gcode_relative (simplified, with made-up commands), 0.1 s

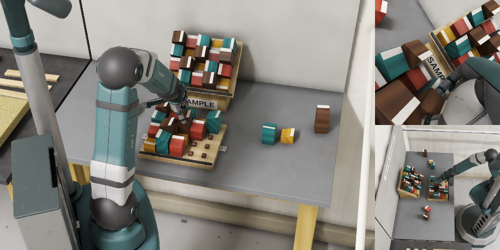R 332 426 101, 18 -5 -98, 34 94 2, 20, tips 13 22 124, 15 71 125, 6 45 63. Base. Camera 52 -913 1270, 16 73 -66, 97 -25 -4

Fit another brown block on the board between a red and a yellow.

G91 G1 X0.6 Y-0.2 Z4.1 A0.0 B0.0 C0.0 S5.5
M100 (thumb) -1.4 -8.1 4.2
M100 (index) -1.9 7.7 4.3
